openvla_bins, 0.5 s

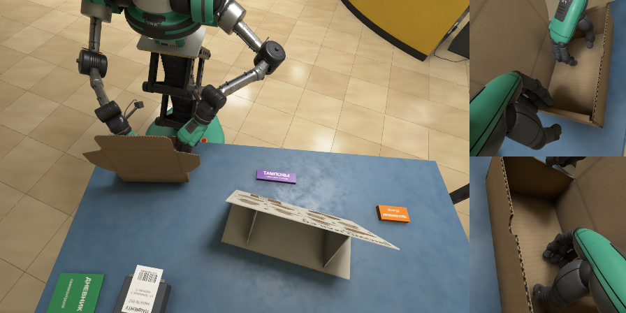R -341 11 954, -8 56 83, 77 56 -31, 42, tips 15 19 124, 21 77 125, 4 75 125, -12 75 121, -28 77 109. L -163 -35 897, -5 52 85, 77 -53 37, 32, tips 15 -24 124, 21 -71 125, 4 -70 125, -13 -71 122, -28 -73 109. Base. Camera 1631, 4 -52 -85

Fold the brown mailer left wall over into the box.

128 128 128 128 128 128 65 129 139 126 127 118 127 128 126 127 128 128 128 128 128 128 128 133 136 128 128 128 83 128 128 128 128 128 128 128 128 128 128 128 128 128 128 128 128 128 128
